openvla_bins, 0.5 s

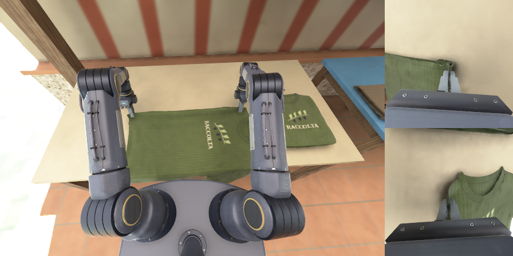R 271 -106 873, 2 76 65, 5 65 -76, 6. L -332 -76 855, 2 76 66, -5 -65 76, 4. Base. Camera 731, 0 -52 -86

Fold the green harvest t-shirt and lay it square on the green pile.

127 123 143 128 128 128 16 127 123 144 128 128 128 13 128 128 128
